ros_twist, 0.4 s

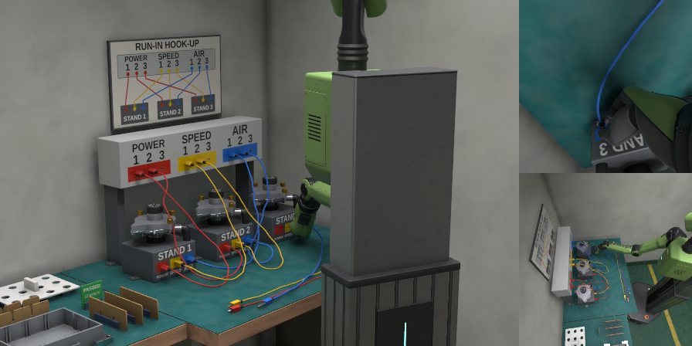R 718 -232 43, 90 -34 -27, -13 37 -92, 0, tips 15 37 124, 16 58 125, 7 45 62, -11 44 55. Base. Camera -1447 897 733, 89 -40 -21, -42 -91 -1

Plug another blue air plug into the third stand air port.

twist: {linear: {x: 0.000, y: 0.000, z: 0.000}, angular: {x: 0.00, y: 0.00, z: 0.00}}
gripper: {position: 0.002}
thumb: {thumb_x: -0.007, thumb_y: -0.066, thumb_z: 0.026}
index: {index_x: -0.011, index_y: 0.067, index_z: 0.029}
middle: {middle_x: 0.000, middle_y: -0.002, middle_z: 0.002}
ring: {ring_x: 0.000, ring_y: 0.000, ring_z: 0.002}
cmd_vel: {linear: {x: 0.000, y: 0.000}, angular: {z: 0.000}}
